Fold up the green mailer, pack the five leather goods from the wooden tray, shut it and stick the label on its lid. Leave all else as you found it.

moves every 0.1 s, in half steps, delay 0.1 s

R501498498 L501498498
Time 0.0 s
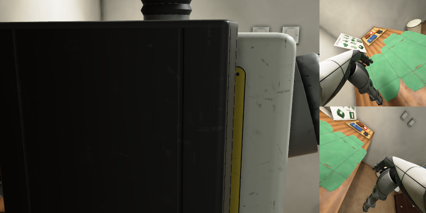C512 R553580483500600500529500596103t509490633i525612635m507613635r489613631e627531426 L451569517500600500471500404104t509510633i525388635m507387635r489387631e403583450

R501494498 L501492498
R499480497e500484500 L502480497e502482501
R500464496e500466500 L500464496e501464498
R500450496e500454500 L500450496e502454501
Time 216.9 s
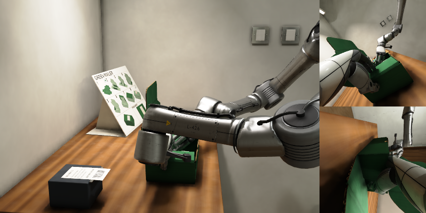C512 R509607554425566500492490401000t517542633i525555634m505555636r489556631e619571627 L503594500506581558490558419042t513480634i525423635m506422635r488422631e567547410

Rt503526488 L500504507497500501500t501492499
Rt503526489 L502508513478500501500t501491500m500501501
R502524504t503526489 L503514518456500505500
Rt503526489 L502520520446500506500t501492499e459432507
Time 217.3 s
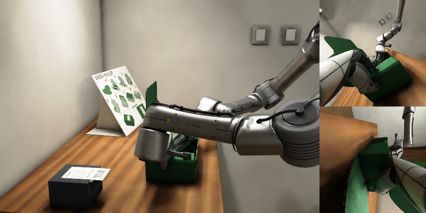C512 R509607554425566500491490401000t517542633i525555634m505555636r489556631e619570627 L503594501506585553490553416040t514478634i525423635m507421635r488422631e566545410

Rt503526488 L502522517446500506500m500502500
Rt503526488 L500524512450500506500
Rt503526489 L500528507459500507500
Rt503526489 L500530504469500505500t500497500
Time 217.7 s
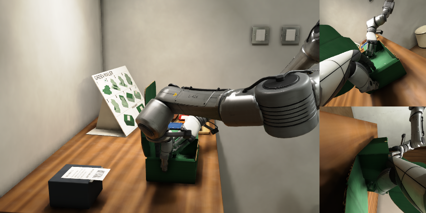C512 R509607554425566500491490401000t517542633i525555634m505555636r489556631e619571627 L503599502502599517488517402035t515473634i525423635m507422636r488422631e557532412

Rt503526489 L499528502477500503500t500499500m500501499
Rt503526489 L498522492
Rt503526488 L497514485t500502500
Rt503526488 L498508487t499504500
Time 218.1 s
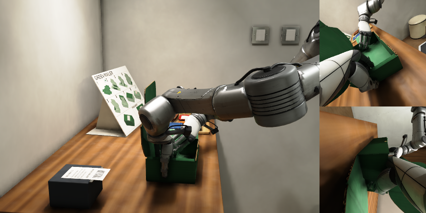C512 R509607554425566500492490401000t517542633i525555634m505555636r489556631e619571627 L503605501500600500488500401032t515471634i525423635m507423635r488422631e555530416

Rt503526488
Rt503526489 Lt500503500
Rt503526489
Rt503526489 L500502500
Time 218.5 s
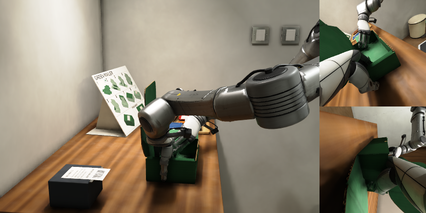C512 R509607554425566500492490401000t517542633i525555634m505555636r489556631e619570627 L502606500500600500488500401037t514476634i525423635m507423635r488422631e555530416

Rt503526489 L499502502
Rt503526488 Lm500500501
Rt503526488
Rt503526489
Rt503526489
Rt503526489
Rt503526489
Rt503526488 Lm500501499
Rt503526488
Rt503526488
Rt503526489 Li500500501
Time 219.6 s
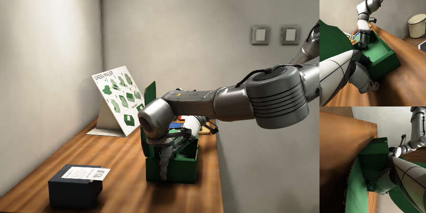C512 R509607554425566500492490401000t517542633i525555634m505555636r489556631e619571627 L502606500500600500488500401038t514476634i525422636m507422635r488422631e555531416

Rt503526489
Rt503526489 Lm500502500
Rt503526489
Rt503526488
Rt503526488 Li500501499
Rt503526488
Rt503526489
Rt503526489
Rt503526489
Rt503526489
Rt503526488
Rt503526488 Lm499502500
Rt503526489 Lm499502499
Rt503526489
Rt503526489
Rt503526489
Rt503526488
Rt503526488 Lm500502500
Rt503526488
Rt503526489 Lm501502500
Rt503526489
Rt503526489
Rt503526489
Rt503526488
Rt503526488
Rt503526488
Rt503526489
Rt503526489
Rt503526489 Lm499502499
Rt503526489
Rt503526488
Rt503526488
Rt503526488
Rt503526489
Rt503526489 Li500501500
Rt503526489 Lm500502500
Rt503526489
Rt503526488 Lm501502500
Rt503526488
Rt503526488
Rt503526489
Rt503526489
Rt503526489
Rt503526489 Lm499502499
Rt503526488
Rt503526488
Rt503526488
Rt503526489
Rt503526489
Rt503526489
Rt503526489
Rt503526488
Rt503526488
Rt503526488
Rt503526489 Lm501502500
Rt503526489
Rt503526489
Rt503526489
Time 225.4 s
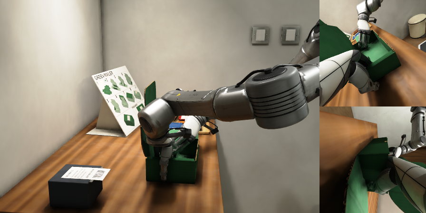C512 R509607554425566500492490401000t517542633i525555634m505555636r489556631e619571627 L502606500500600500488500401038t514476634i525423635m506422636r488422631e555531416

Rt503526488
Rt503526488 Lm499501500
Rt503526488
Rt503526489
Rt503526489
Rt503526489
Rt503526489
Rt503526488 Lm500502499
Rt503526488
Rt503526488
Rt503526489
Rt503526489 Li500500501
Rt503526489
Rt503526489
Rt503526488 Li500500499
Rt503526488 Lm500501500
Rt503526488
Rt503526489
Rt503526489
Rt503526489
Rt503526489
Rt503526488
Rt503526488
Rt503526488
Rt503526489
Rt503526489
Rt503526489 Lm500502499
Rt503526489
Rt503526488
Rt503526488
Rt503526488
Rt503526489
Rt503526489
Rt503526489
Rt503526489
Rt503526488 Lm500502500
Rt503526488
Rt503526488
Rt503526489
Rt503526489
Rt503526489
Rt503526489
Rt503526488
Rt503526488
Rt503526488
Rt503526489
Rt503526489
Rt503526489
Rt503526489
Rt503526488
Rt503526488
Rt503526488
Rt503526489
Rt503526489
Rt503526489
Rt503526489
Rt503526488
Rt503526488
Rt503526488
Rt503526489
Rt503526489
Rt503526489
Rt503526489 L497498501
Rt503526488 L496496500498502499500
Rt503526488 L496496500
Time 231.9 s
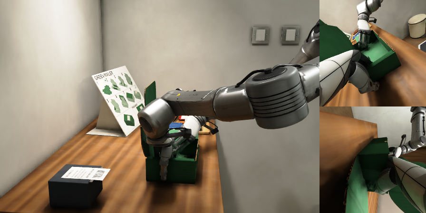C512 R509607554425566500492490401000t517542633i525555634m505555636r489556631e619570627 L502606500500600500488500401038t514476634i525422635m507422635r488422631e555531416

Rt503526488
Rt503526489
Rt503526489 Lm500503499
Rt503526489
Rt503526489 L499500502
Rt503526488 L499502502
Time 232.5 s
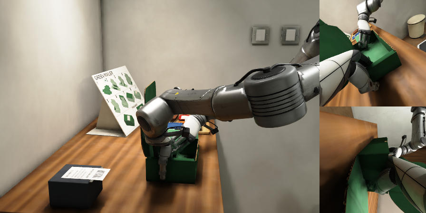C512 R509607554425566500492490401000t517542633i525555634m505555636r489556631e619570627 L502606500500600500487500401038t514476634i525422635m507422635r488422631e554530417

Rt503526488
Rt503526488
Rt503526489 Lm500502500
Rt503526489
Rt503526489
Rt503526488
Rt503526488
Rt503526488
Rt503526489
Rt503526489
Rt503526489
Rt503526489
Rt503526488
Rt503526488 Lm499501499
Rt503526488
Rt503526489 Lm499501500
Rt503526489
Rt503526489
Rt503526488
Rt503526488
Rt503526488
Rt503526489 Lm501502500
Rt503526489
Rt503526489
Rt503526489
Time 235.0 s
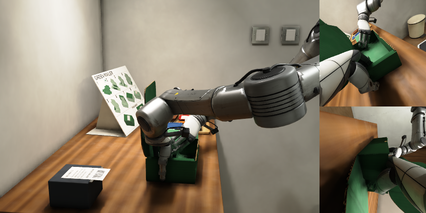C512 R509607554425566500491490401000t517542633i525555634m505555636r489556631e619570627 L502606500500600500487500401038t514476634i525422635m507422635r488422631e554530417

Rt503526488
Rt503526488 Lm500501499
Rt503526488
Rt503526489
Rt503526489
Rt503526489 Lm499501500
Rt503526489
Rt503526488
Rt503526488 Lm500502500
Rt503526488
Rt503526489
Rt503526489
Rt503526489
Rt503526488
Rt503526488
Rt503526488 Lt500502500i500498500m500499500r500498500
Rt503526489 Lt500503500m501498500r500497500
Rt503526489
Rt503526489 Lm500499500
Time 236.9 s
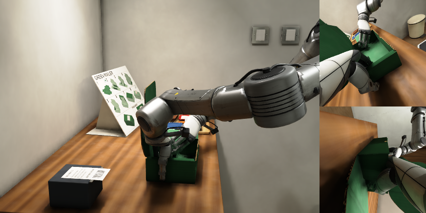C512 R509607554425566500492490401000t517542633i525555634m505555636r489556631e619570627 L502606500500600500487500401041t514478634i525420635m506421635r488420631e554530417

Rt503526489
Rt503526488
Rt503526488
Rt503526488 Lt500499501i500501500r500501500
Rt503526489 Lt501496501i500505500r500505500
Rt503526489
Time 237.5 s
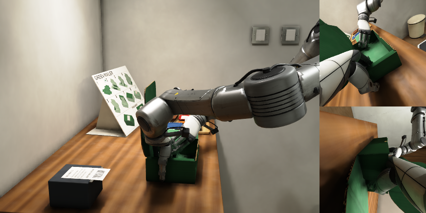C512 R509607554425566500492490401000t517542633i525555634m505555636r489556631e619570627 L502606500500600500487500401043t514478634i525420635m507419635r488420631e554530417

Rt503526489 Lt501494500i500499500r500505500
Rt503526489 Lt501494500r500499500
Rt503526488 Lt501495500
Rt503526488 Lt501495500
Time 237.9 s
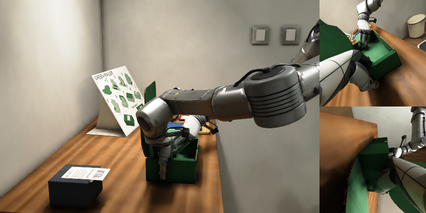C512 R509607554425566500492490401000t517542633i525555634m505555636r489556631e619570627 L502606500500600500487500401035t515471635i525420635m506420635r488422632e554530417

Rt503526488 Lt501496500
Rt503526489 Lt501496500
Rt503526489 Lt501496500
Rt503526489 Lt501496500
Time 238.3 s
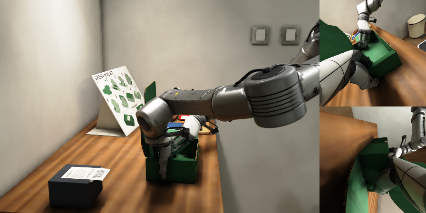C512 R509607554425566500492490401000t517542633i525555634m505555636r489556631e619570627 L502606500500600500487500401030t516466634i525420635m506419635r488421632e554530417

Rt503526489 Lt501496500
Rt503526488 Lt501496500
Rt503526488 Lt501496500
Rt503526488 Lt500498499i500503500m500502500r500501500
Rt503526489 Lt501491496i499507499m500504499r500502499
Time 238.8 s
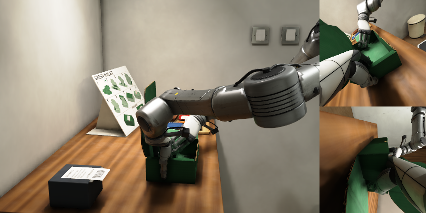C512 R509607554425566500492490401000t517542633i525555634m505555636r489556631e619570627 L502606500500600500487500401026t516462635i525420635m506419635r488421632e554530417

Rt503526489 Lt501484493i499510498m500506498r500504499
Rt503526489 Lt501482493i499510498m500506498
Rt503526489 Lt501484494
Rt503526488 Lt500486495r500501500
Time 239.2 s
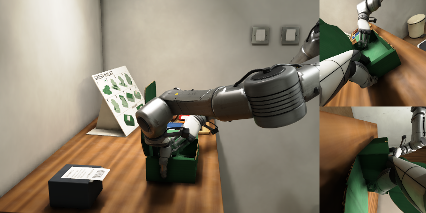C512 R509607554425566500492490401000t517542633i525555634m505555636r489556631e619570627 L501606499500600499487499401015t517457632i524427634m506425634r488424631e554530417

Rt503526488r500497499 Lt500486495r500501500
Rt503526489 Lt500486495i500504499m500501500r500501500
Rt503526489 Lt500485495r500501500
Rt503526489r500496498 Lt500485494i500504499m500501500r500501500
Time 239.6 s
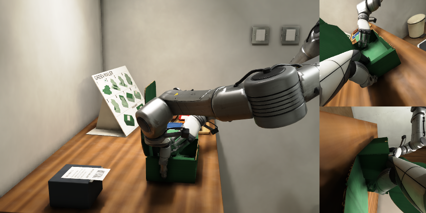C512 R509607554425566500491490401000t517542633i525555634m505555636r489556631e619570627 L501606499500600499487499401012t518456633i524428634m506427633r488425631e555530417

Rt503526489 L502500504t500485494i500504499m500501500r500501500
Rt503526488 L502500501t500485494i500505499m500502500r500501500
Rt503526488r500497499 L502498501t499486495r500501500
Rt503526488 L501498498t499487495i499505499
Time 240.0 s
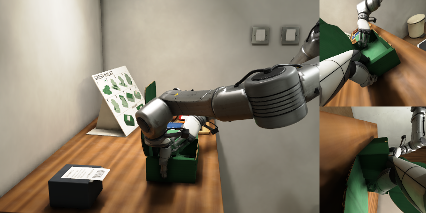C512 R509607554425566500491490401000t517542633i525555634m505555636r489556631e619570627 L501606499500600500487499401009t518454632i525429634m506428634r489427631e555530416

Rt503526489 Lt499488496m500502500r500501500
Rt503526489 L501500498t498489496i499506499
Rt503526489 Lt498489496m500503499
Rt503526489 Lt498489496i500507498m500504499r500501500
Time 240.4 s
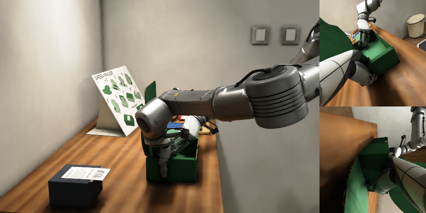C512 R509607554425566500491490401000t517542633i525555634m505555636r489556631e619570627 L501606498500600500487500401007t518452632i525429635m507428634r489427631e555530416

Rt503526488 Lt497490496i500508498r500502500
Rt503526488 Lt497490496
Rt503526489 L502500501500500504500t497491496i499506498
Rt503526489 L503502499504500525500t496493497i499505499e513496469
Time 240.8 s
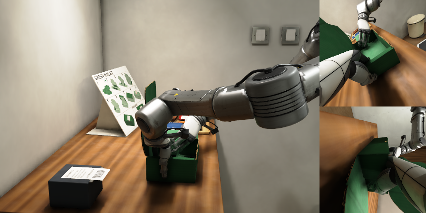C512 R509607554425566500491490401000t517542633i525555634m505555636r489556631e619570627 L501606498500600500487500401006t518451632i525430635m507429634r489428631e555530416

Rt503526489 L504504498509500549500t496495498i499504499m500502499
Rt503526489 L507504495511500562500t495496498i499503499
Rt503526488r500496498 L511506497511500564500t496497499
Rt503526488 L512508500512500560500t496498499i500503499
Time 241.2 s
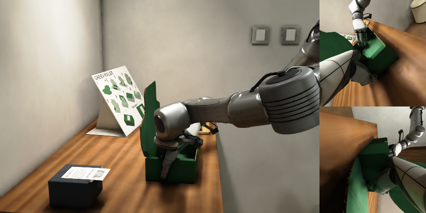C512 R509607554425566500492490401000t517542633i525555634m505555636r489556631e619570627 L501606498470595504488500401006t518451632i525429635m507428634r489428631e561531406

Rt503526488 L512508500511502553500t496498499
Rt503526489 L507510500508502542500t496497499i500501500
Rt503526489 L505512499506500534500t496496499m500501500
Rt503526489 L503514499504498525500t496496499
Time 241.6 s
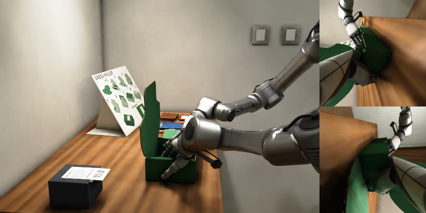C512 R509607554425566500492490401000t517542633i525555634m505555636r488556631e619570627 L501607498438578510486502401007t518453633i525430634m507429634r489428631e576548399

Rt503526489 L503516499502500520500t496496499
Rt503526488 L501522498501500514500t497496498
Rt503526488 L500526496500500512500t500493497i500502499m499500500
Rt503526488 L500528496t500493497
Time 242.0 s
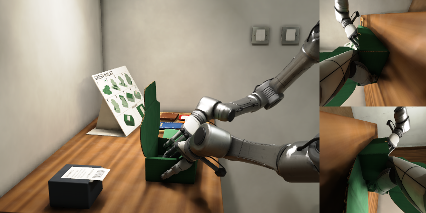C512 R509607554425566500491490401000t517542633i525555634m505555636r488556631e619570627 L502607498429570511487503401009t518454634i525430635m507429634r489429631e582556399

Rt503526489 L500530496t500493498
Rt503526489 Lt500493498
Rt503526489 Lt500493498
Rt503526488 Lt500493497
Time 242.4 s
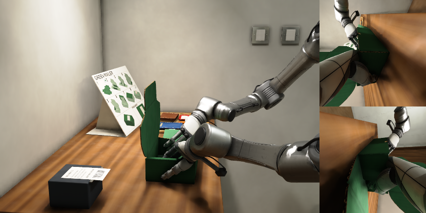C512 R509607554425566500491490401000t517542633i525555634m505555636r488556631e618570627 L502607498430571511488503401009t518454633i525430634m506429634r489429631e582556399

Rt503526488 Lt500493497m501500500
Rt503526488 Lt500493497
Rt503526489 Lt500493498
Rt503526489 Lt500493498
Rt503526489 L499528495t500493498
Rt503526489 L498528492t500493497
Rt503526488 Lt500493497
Rt503526488 L496530491t500493498
Rt503526488 Lt500493498
Rt503526489 Lt500493498
Rt503526489 Lt500493498
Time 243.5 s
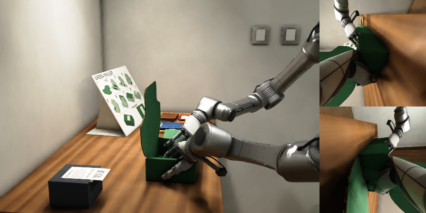C512 R509607554425566500491490401000t517542633i525555634m505555636r488556631e619570627 L502607498430571510488502401009t518454633i525430634m507429634r489429631e582556399

Rt503526489 Lt500493498
Rt503526488 Lt500493497
Rt503526488 Lt500494497
Rt503526488 Lt500495498
Rt503526489 L497530494t500498500i500501500
Rt503526489 L498528496t500500501i500499500
Rt503526489 L497524498m500499500r500499500
Rt503526488 L497520498t500500499i500499500m500498500r500498500
Rt503526488 L496508500500502507500t500500499i500498500
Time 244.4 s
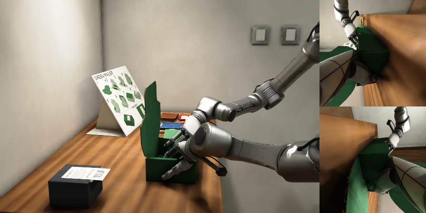C512 R509607554425566500491490401000t517542633i525555634m505555636r488556631e619571627 L502607498430571511488503401011t518456634i525429634m507428634r489429631e582556399

Rt503526489 L496496502498502496500t500502499i500497500m500497500r500497500
Rt503526489 L492484507495502472500t499509500i500493501m500493501r500494500e442434504
Rt503526489 L490476506491500447500t497519500i500489501m500490501r500491500
Rt503526489 L489480503489500436500t497518501i500488501m500493501
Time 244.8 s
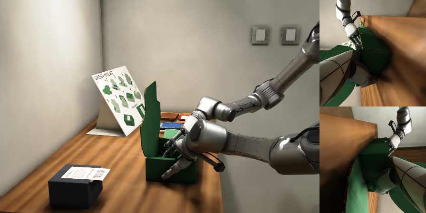C512 R509608553425566500491490401000t517542633i525555634m505555636r488556631e619571627 L502606499438578510487502401019t517459633i525424635m507424635r489424631e576549399

Rt503526489 L487486499488498433500t498511500i500491500m500497500r500497500e415400555
Rt503526489 L487488502487500435500i500495500m500501500r500501500e440450567
Rt503526489 L494490506489502438500i500501500r500502500
Rt503526488 L497494505494500458500i500504500r500503500
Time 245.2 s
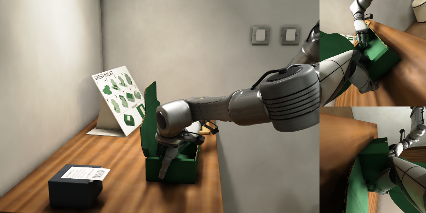C512 R509608553425566500491490401000t517542633i525555634m505555636r488556631e619571627 L501604499480598502488500401046t514476634i525411635m507417635r489418631e558529409

Rt503526488 L500496504498500480500i500505500
Rt503526489 Li500504500
Rt503526489 Li500503500
Rt503526489 Li500503500r500501501
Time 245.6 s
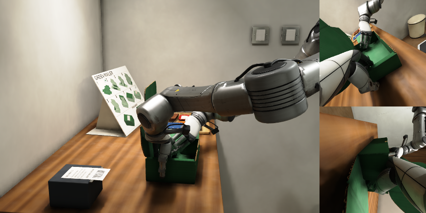C512 R509608554425566500491490401000t517542633i525555634m505555636r488556631e619571627 L501603499499600500487500401043t514476634i525416635m507418635r488420631e554528416

Rt503526489 Li500503500r500502501
Rt503526489 Li500503500
Rt503526488 Li500503500m500501500
Rt503526488 Lm500502500
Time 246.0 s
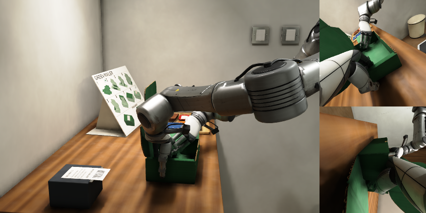C512 R509608554425566500491490401000t517542633i525555634m505555636r488556631e619571627 L502603499499600500487500401041t514476634i525420635m507418635r488421632e554528416

Rt503526489 Lm500503500r500501499
Rt503526489 L500500500m500503500
Rt503526489 L501474503i500502500
Rt503526489 L501438505r501500500
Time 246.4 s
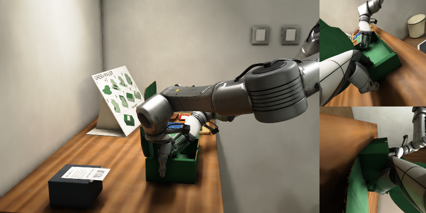C512 R509608554425566500491490401000t517542633i525555634m505555636r488556631e619571627 L502603499499600500487500401039t514476634i525422635m507421635r488422631e554528416

Rt503526489 L506424497i500501500
Rt503526488 L514434480e505458468
Rt503526488 L518466469r499500500
Rt503526489 L517498466
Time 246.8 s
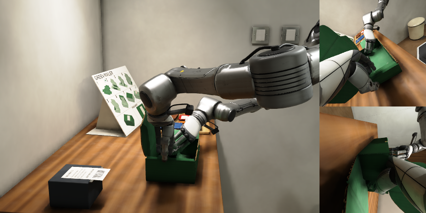C512 R509608554425566500491490401000t517542633i525555634m505555636r488556631e619570627 L504588497499600500488500401038t514476634i525423635m507422635r489422631e554520410

Rt503526489 L514518476
Rt503526489 L505520491
Rt503526489 L502520501
Rt503526488 L500522500i500499500
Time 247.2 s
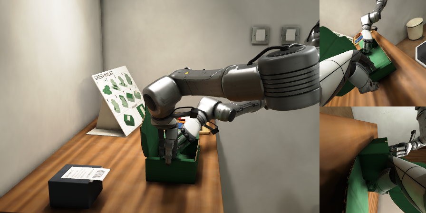C512 R509608554425566500491490401000t517542633i525555634m505555636r488556631e619570627 L506590493499600501487500401037t514476634i525423635m507424634r488422631e557520406

Rt503526488 L501522498m500498502
Rt503526488 L499520497m500497503
Rt503526489 L499518497
Rt503526489 L499516497m500496504
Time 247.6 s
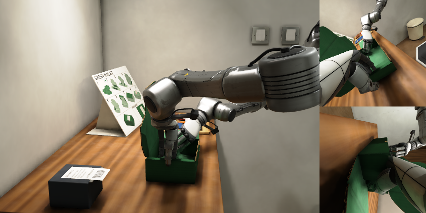C512 R509608554425566500491490401000t517542633i525555634m505555636r488556631e619570627 L506591493499600501487501401036t514476634i525423635m507425633r488422631e557521406

Rt503526489 Lm500495504
Rt503526489 Li500499501m500494505
Rt503526488 L499516497
Rt503526488 Li500499500m499493505
Rt502524490i497489495m500491495r500497499 Lm499492505
Rt501511496i499495498m500496498r500499499 Li500500499
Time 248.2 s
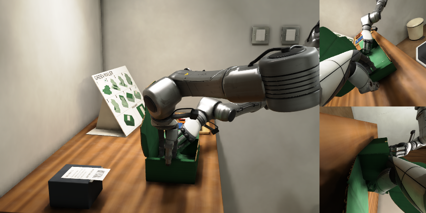C512 R509608554425566500491490401000t517542633i525555634m505555636r488556631e619570627 L506591493499600502487501401037t514476634i525422636m507425634r488422631e557521406

Rt500499500i501500500m501500500r500500499 Li500501500m499491505
Ri501500500m500501500r500501500
Ri500501500 Lm499490504
Rt500500499i500502500m499501500r500501500 Lm499490505
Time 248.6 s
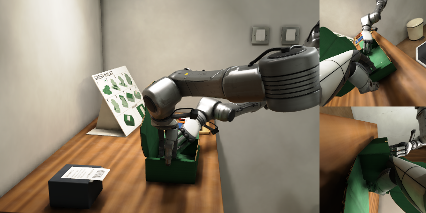C512 R509608553426567500491490401000t517539634i525555634m505556636r488557631e618570627 L506591493499600502487501401037t514476634i525422636m506424635r488422631e557521406

Rt500499500i500503500m500502500r500502500 Lm499491504
Rt499495500i501508501m500506500r500507500 Lm499491504
Rt498490500i501515501m501512499r500510500
Rt498489500i501520501m501513499r500511500
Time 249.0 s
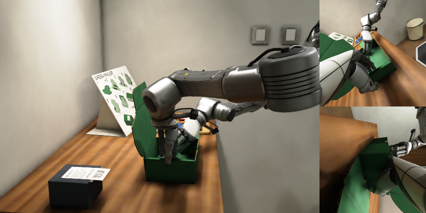C512 R509608554427568500491490401007t516536633i524558633m505561636r488562631e618570627 L506591493499600502487501401038t514476634i525422636m507422636r488422631e557521406

Rt499493501i500521502r500509500
Rt499495501i500515501
R501512503t499496501i500509501
R495480504498502492500t500499501i500503501 Lm499492503
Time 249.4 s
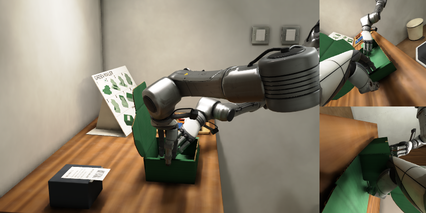C512 R509609554427568500491490401031t515529634i525580635m506572635r488573631e618570627 L506591493499600502487501401038t514476634i525422636m507422636r488422631e557521406

R490434506495504472500i500495500
R486396501493502459500t500502500i500490500
R490390497492500449500t501508498i500497499m500498499
R498412480492500445500t500501500i500501500m501500500r501501500
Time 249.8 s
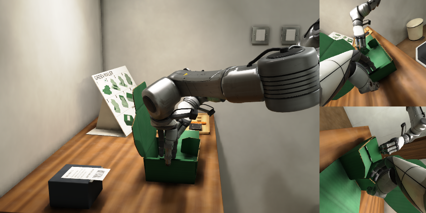C512 R508595554445583498486489402028t515529634i525575635m506572635r488573631e608559632 L506591493499600502487501401038t514476634i525422636m507422635r488422631e557520406

R504442461493500440500i500499500r501500500 Li500501499
R509472445494500439500m500501501
R510488434494500439500i500496500 Lm499493504
R508496449495500456500
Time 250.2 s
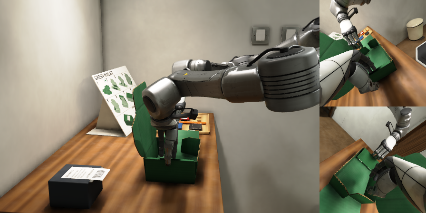C512 R510585545484599494482491402027t515530634i525574635m507572635r489573631e590542629 L506591493499600501487501401038t514476634i525423635m507422635r488422631e557520406

Li500500501
hold
hold
Li500499500
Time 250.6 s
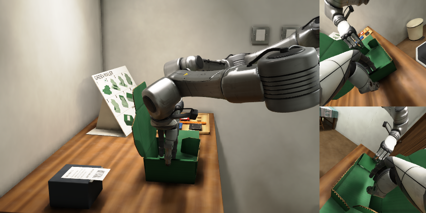C512 R512585541498600493481493402026t515529634i525573635m506572635r489573631e583540623 L506591493499600502487501401038t514476634i525423636m507422636r488422631e557520406

Lm499493503
R501500498i500501501
Rt502512499i501513502m500509503r499502501
Rt507541491i503543495m500530505r499518503
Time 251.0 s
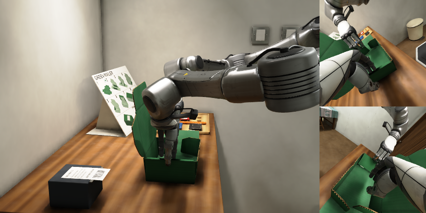C512 R512585541498600493481493402027t515530634i525574636m506573636r489573631e583540623 L506591493499600502487501401038t514476634i525423635m507422635r488422631e557520406

Rt512561477i504567479m500563495r496551497 Lm499494503
Rt512556471i503562470m498574477r494566483
Rt508534477r494556474
Rt503513489m499522485r497526483
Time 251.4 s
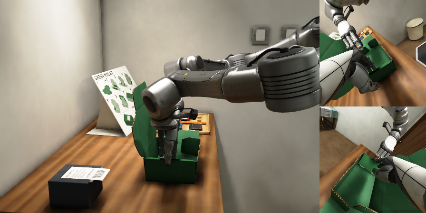C512 R512585541498600493481493402038t528594611i529647613m505648625r484635623e583540623 L506591493499600502487501401038t514476634i525423635m507422635r488422631e557520406

Rt501504496m500509492r498510491
Rt500502498i500495505m500489508r499500500
Rt500497499i501485513m500433520r502462519 Lm499494503
Rt498489499i502473520m501390489r506407508 Lm499495503
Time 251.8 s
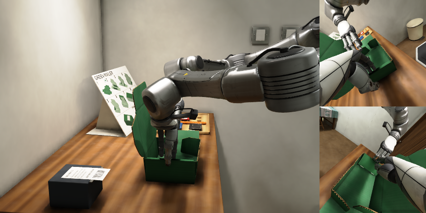C512 R512585541498600493481493402032t530601604i529650610m505651623r481649612e583540623 L506591493499600502487501401038t514476634i525423635m507422635r488422631e557520406

Rt498485499i502477515m501407443r508397459
Rt498486502r505438433
Rt499494501i500492504
Rt500498499i500494503r500501483
